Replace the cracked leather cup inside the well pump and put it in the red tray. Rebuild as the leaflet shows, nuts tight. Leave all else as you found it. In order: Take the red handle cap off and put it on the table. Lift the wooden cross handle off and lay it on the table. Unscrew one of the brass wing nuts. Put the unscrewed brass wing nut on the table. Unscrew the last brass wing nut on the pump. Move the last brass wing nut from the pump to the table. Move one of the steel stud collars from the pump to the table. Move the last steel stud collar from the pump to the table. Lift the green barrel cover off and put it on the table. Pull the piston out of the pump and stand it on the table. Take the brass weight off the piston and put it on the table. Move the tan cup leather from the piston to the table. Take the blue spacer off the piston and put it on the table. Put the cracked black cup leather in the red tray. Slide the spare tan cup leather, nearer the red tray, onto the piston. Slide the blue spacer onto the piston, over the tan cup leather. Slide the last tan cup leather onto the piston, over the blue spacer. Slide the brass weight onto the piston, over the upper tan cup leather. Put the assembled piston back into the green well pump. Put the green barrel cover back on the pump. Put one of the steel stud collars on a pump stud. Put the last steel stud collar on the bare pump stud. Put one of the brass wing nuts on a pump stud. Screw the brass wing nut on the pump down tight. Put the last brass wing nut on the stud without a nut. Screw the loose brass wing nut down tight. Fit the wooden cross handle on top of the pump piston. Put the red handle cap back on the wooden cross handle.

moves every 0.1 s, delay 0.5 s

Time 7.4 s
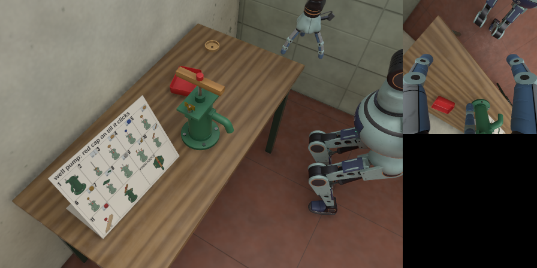C553 R601724529499600500481500402142t500418647i571541647m429541647e674628495

hold
R500497500
R500490500e501491500
R500482500e501482500
R499477500e501478500
R499476500e501479500
R500479500e500480500
R500486500e499481501
R500494500
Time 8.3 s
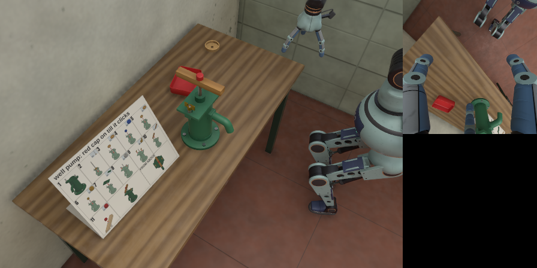C553 R601719529499600500481500402142t500418647i571541647m429541647e674625495

hold
R501500500
hold
hold
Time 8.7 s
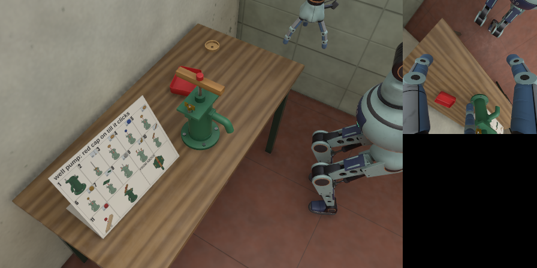C553 R601710529499600500481500402142t500418647i571541647m429541647e674616495

hold
B503503496
B509508490
B516514482
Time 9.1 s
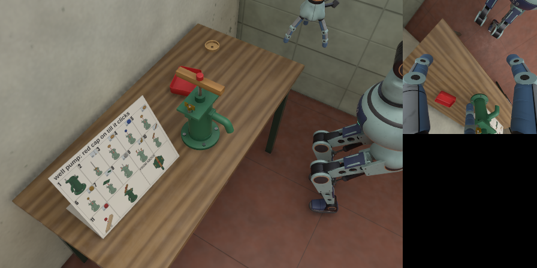C553 R601710529499600500481500402142t500418647i571541647m429541647e674615495

B523520476
B528525470
B533528465
B536531461
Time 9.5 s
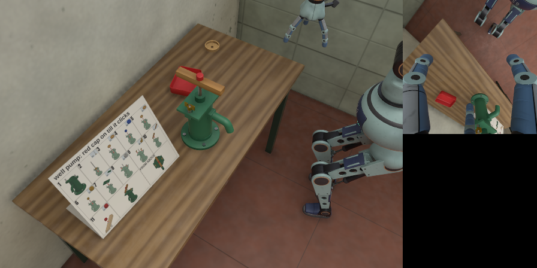C553 R600710530499600500480500402142t500418647i571541647m429541647e672615494

B538532459
B540533457
B540533458
B539533458
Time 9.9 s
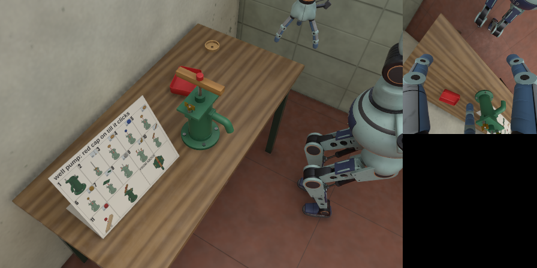C553 R589710529499600500471500404142t500418647i571541647m429541647e659615487

B536531460
B533528464
B528524470
B522520475
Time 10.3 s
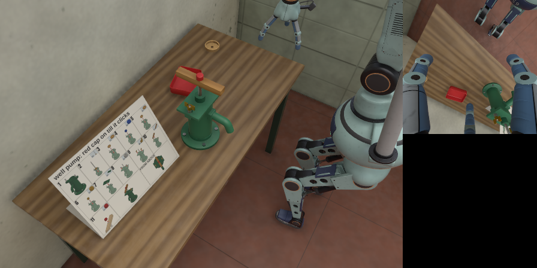C553 R574710530499600500459500409142t500418647i571541647m429541647e638615480

B517515481
B510509489
hold
hold
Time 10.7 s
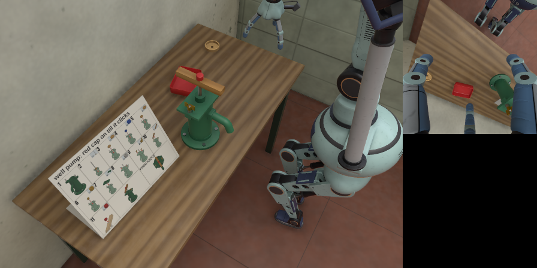C553 R560710532499600500448500414142t500418647i571541647m429541647e619615475

hold
hold
hold
hold
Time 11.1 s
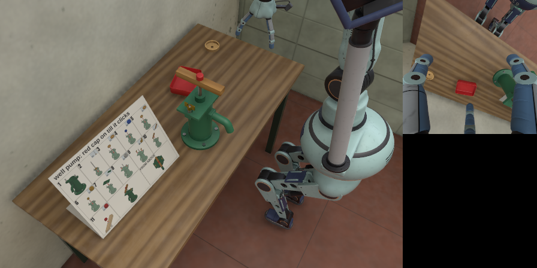C553 R557710533500600500446500416142t500418647i571541647m429541647e613615474

hold
hold
hold
hold
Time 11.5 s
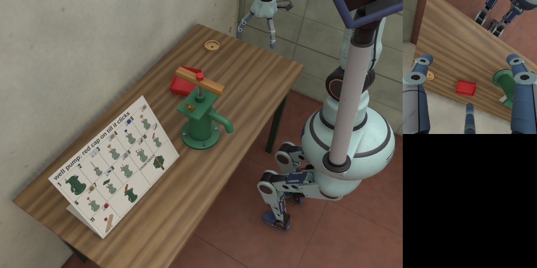C553 R558710533499600500446500416142t500418647i571541647m429541647e613615474

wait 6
R493495493t500505500i495497500m505497500
R485489485t500512500i490494500m510494500
R475484477t500511500i490494500m510494500
R467480472t500509499i491495499m509495499
R462479470t500506500i491495500m509495500
R460480471t500505500i490495500m510495500
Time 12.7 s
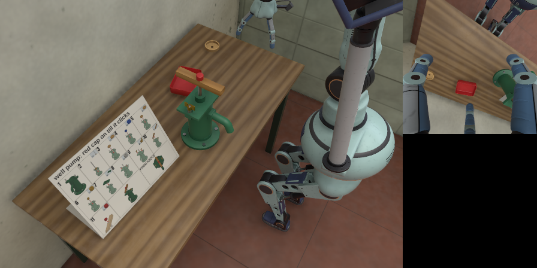C553 R557710533499600500446500416142t500418647i571541647m429541647e613615474

R457483471t500506500i490494500m510494500
R457487472t500507500i490494500m510494500
R458491470t500508500i490494500m510494500
R459494467t500508500i490494500m510494500
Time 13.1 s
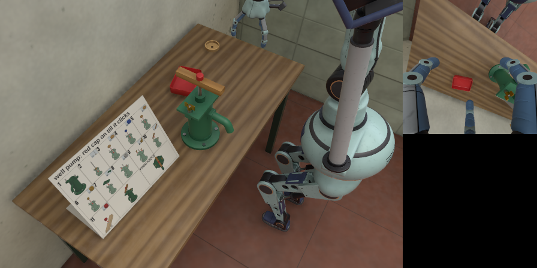C553 R545702522500600501446500416118t500432647i558533647m442533647e613615474

R461498463t500508500i490494500m510494500
R465501461500500500500t500509500i490494500m510494500
R469503458t500509500i491495500m509495500
R472504456t500511500i495497500m505497500
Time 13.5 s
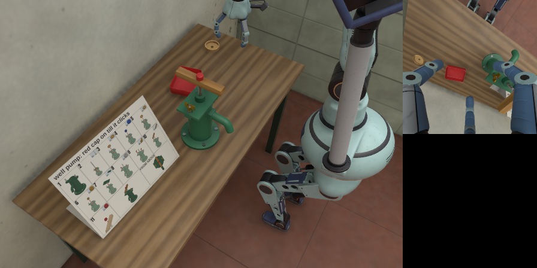C553 R527695509500600501446500416095t500440647i546526647m454526647e605617478

R479504461t500512500i497498500m503498500
R485504467t500505500
R491503478t500507498i488493496m512493496
R495501488t500504500i499500500m501500500
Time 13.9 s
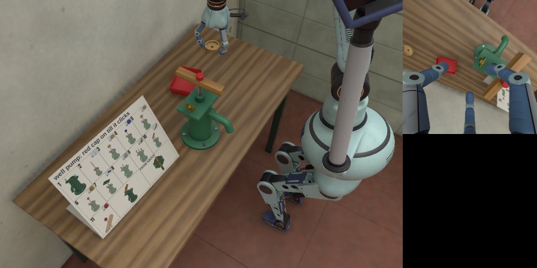C553 R511694493501600501446501416069t500450647i534520647m466520647e594621478

R498501495499500500500t500508498i492496497m508496497
Rt500501501i505503502m495503502
R501500500i504502501m496502501
Rt500498501
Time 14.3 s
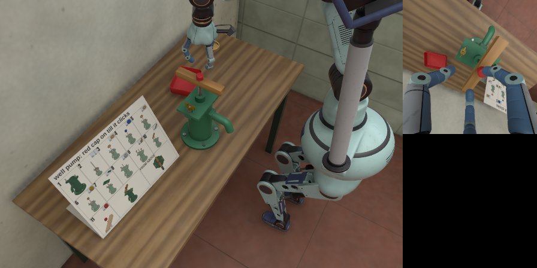C553 R502696476500600501446501416052t500462646i528516646m472516646e587623475

hold
hold
R499506497t500505500i496498500m504498500
R499512494
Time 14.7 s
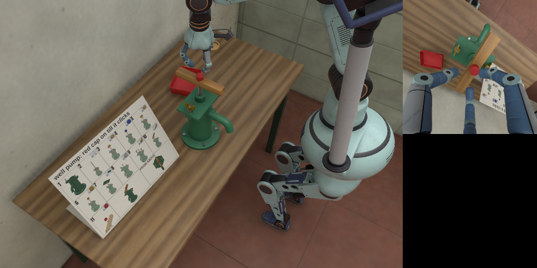C553 R501696474500600500446500416045t500467646i526515646m474515646e587623475

R499517493t500505500i496498500m504498500
R500518494i499499500m501499500
R500515497t500507498i492495497m509495497
R500510499t500503500i498498500m502498500
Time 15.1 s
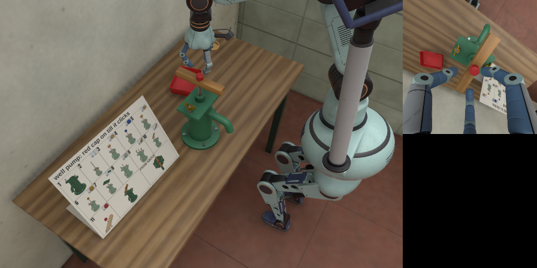C553 R501697474500600500446500416049t500467647i528516646m472516646e587623475

R500505500t500508497i490494496m510494496
Rt500498501i502501501m498501501
Rt500498501
Rm495503503
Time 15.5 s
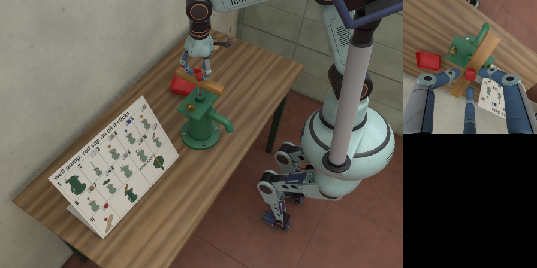C553 R501704472500600500446500416041t500472646i525514646m475514646e585624474

Rt500503500i498499501m502499501
Ri497499501
Rt500504501i497498501m505497500
Rt500504501i496498500m505498500
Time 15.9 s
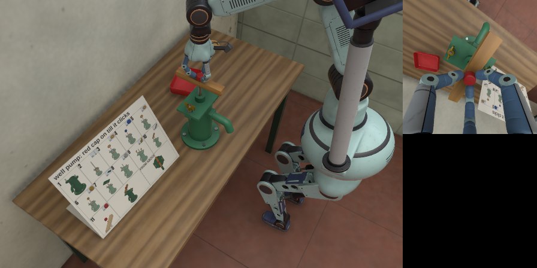C553 R501706471500600500446500416029t500476645i519511645m481511645e585624474

Rt500504500i495497500m504498500
Rt500506500i495497500m501500500
R501501500t500501500i495497500
Rt500505497i493496496m508495496
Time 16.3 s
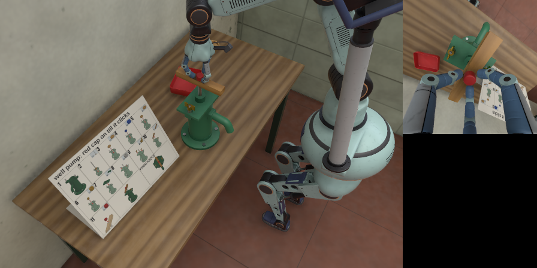C553 R501706471500600500446500416029t500478646i520511647m480511647e585624474

Rt500515492i482489488m522487488
Rt500524486i472484479m532482478
Rt500519490i477487484m527485483
Rt500518491i479488486m525486485
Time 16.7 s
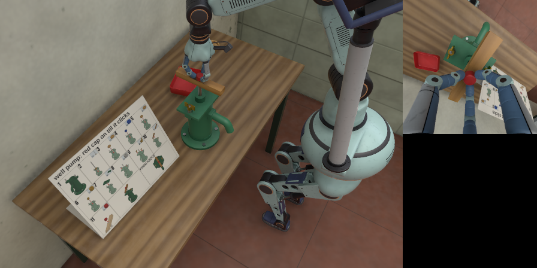C553 R501705472500600500446500416023t500482647i516509647m482510647e585624474

Rt500517491
hold
hold
R500497500
R500495500
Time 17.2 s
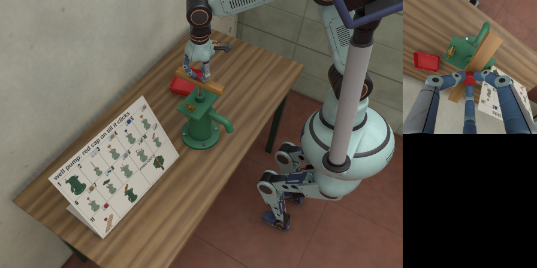C553 R501706471500600500446500416019t500483646i514508646m483509647e585624474

R500492500t500519490i477488485m526485483
R500491500t500517491i478489486m525486484
R500491500m524486484
R500490500
R500493500
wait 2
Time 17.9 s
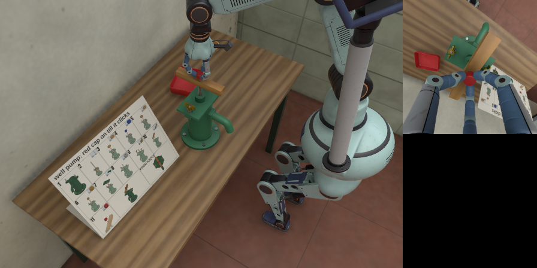C553 R501703472500600500446500416019t500483646i514508646m484510647e586623474

R501492494
R502486487
R505489474
R507499464
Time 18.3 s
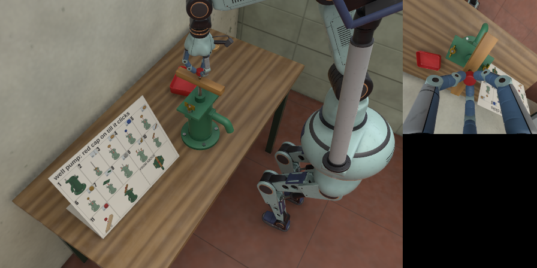C553 R501700472500600500446500416019t500483646i514508646m484510647e586623474

R508513460
R508525460
R508534464t500518490i476489485m526484483
R508540469t500521489i474487482m528483480
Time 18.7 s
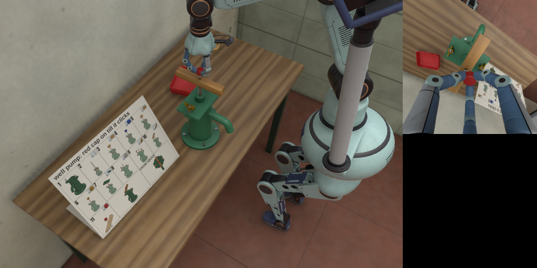C553 R502696465500600500446500416019t500483646i514508646m484510647e588623473

R507543474t500523487i471486479m531481477
R506545478t500524486i470485478m532481475
R505546482
R505548484
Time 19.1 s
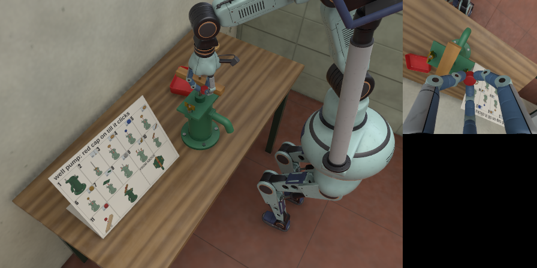C553 R506706448500600500446501416019t500483646i514508646m484509647e587623469

R504548486
R504549488
R503549490500499501500
R503549491
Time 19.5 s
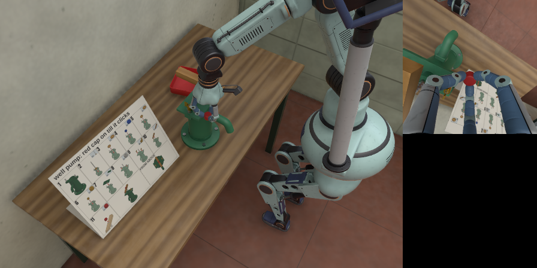C553 R508726438501600500446500416018t500483646i514508646m483509646e581625465

R503550493
R502550495
R501551496
R501549498
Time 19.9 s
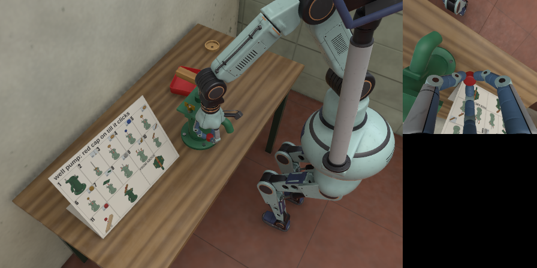C553 R510747433500600500446500416018t500483646i514508646m483509646e572631460

R501540499
R501531499
R500521500t499522488i473486481m531483478
R500512500t499517492i478490487m525486484
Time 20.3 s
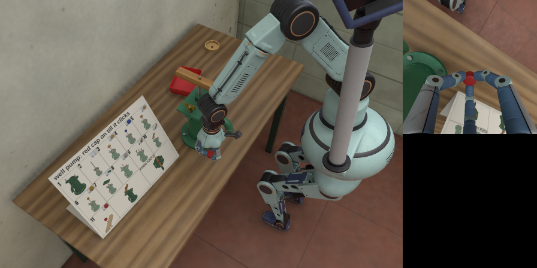C553 R511773430500600500446500416018t500483646i514508646m483509646e561642455

R500505500t499517492
R500501500t499517492
Rt499517491
hold
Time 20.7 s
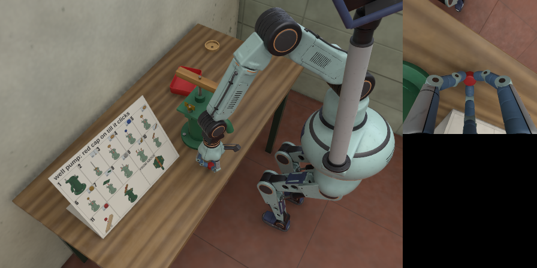C553 R511784430500600500446500416018t500483646i514508646m483509646e553650453

Rt499513494i483492491m519489489
Rt500504498i494497497m507496497
Rt500499500i501500500m499500500
Rt500497500i502501500m498501500
Rt500495500i504502500m496502500
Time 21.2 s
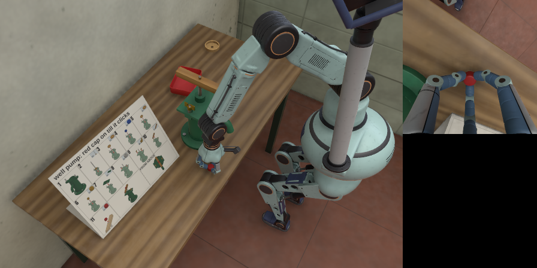C553 R511786430500600500446500416019t500483646i514508646m483509647e553651453

Rt500483500i515509500m486508499
Rt500476500i522513500m480512499
Rt500481500i518510500m484510500
Ri510506500m491505500
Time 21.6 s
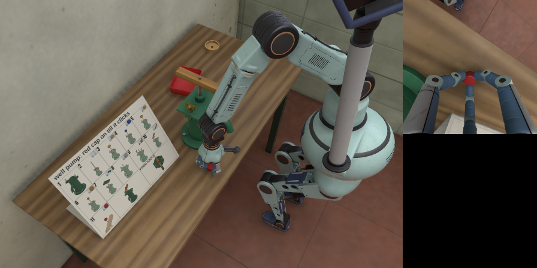C553 R511786430500600500446500416022t500481646i516509646m482510647e553651453

hold
R500499500
R500490500
R500479500
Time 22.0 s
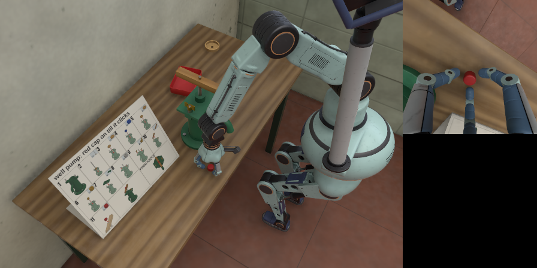C553 R511786430500600500446500416059t500461647i532518647m467519647e553651453

R499466500
R499455499
R498451497
R497450496
